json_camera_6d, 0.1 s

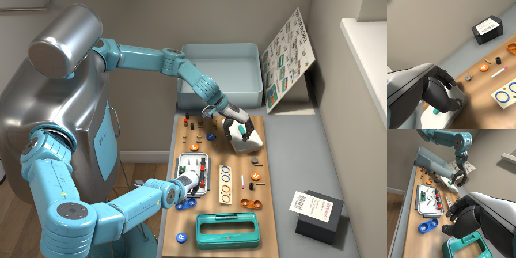R -19 198 1180, 5 58 81, 64 -64 42, 19, tips 15 29 124, 24 64 125, 7 64 125. L 153 27 1370, 4 78 62, -100 3 3, 36, tips 15 -22 124, 23 -72 125, 6 -73 125. Base. Camera 1067, -5 -73 -68
{"right": {"position": [-0.019, 0.198, 1.180], "rotation": [-0.766, -0.498, 0.407, 0.641, -0.644, 0.418], "gripper": 0.019, "thumb": [0.015, 0.029, 0.124], "index": [0.024, 0.064, 0.125], "middle": [0.007, 0.064, 0.125]}, "left": {"position": [0.153, 0.027, 1.370], "rotation": [-0.002, 0.626, -0.780, -0.999, 0.033, 0.029], "gripper": 0.036, "thumb": [0.015, -0.022, 0.124], "index": [0.023, -0.072, 0.125], "middle": [0.006, -0.073, 0.125]}, "base": [0.000, 0.000, 0.000]}

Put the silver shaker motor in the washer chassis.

{"right": {"position": [-0.016, 0.205, 1.168], "rotation": [-0.815, -0.448, 0.368, 0.577, -0.687, 0.442], "gripper": 0.019, "thumb": [0.016, 0.029, 0.124], "index": [0.024, 0.063, 0.125], "middle": [0.007, 0.063, 0.125]}, "left": {"position": [0.167, 0.034, 1.364], "rotation": [0.112, 0.636, -0.764, -0.993, 0.107, -0.056], "gripper": 0.036, "thumb": [0.015, -0.021, 0.124], "index": [0.023, -0.072, 0.125], "middle": [0.006, -0.073, 0.125]}, "base": [0.000, 0.000, 0.000]}
